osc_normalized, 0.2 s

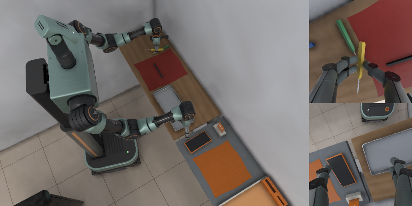R 545 -237 117, 0 0 -100, 0 100 0, 126, tips 0 -75 146, 12 74 147, -12 74 147. L 529 386 60, 0 0 -100, -17 -98 -1, 9, tips 0 13 145, 12 -13 147, -12 -14 146. Base. Camera 301 -688 1493, 7 42 -91, 97 -23 -3

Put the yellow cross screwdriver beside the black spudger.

[0.000, -0.002, 0.000, 0.000, 0.000, 0.000, -1.00, 0.000, 0.000, 0.000, 0.000, 0.000, 0.000, 0.000, 0.000, 0.000, 0.008, -0.192, 0.001, -0.012, 0.003, -0.355, 1.00, 0.000, 0.000, 0.000, 0.000, 0.000, 0.000, 0.000, 0.000, 0.000, 0.000, 0.000, 0.000]
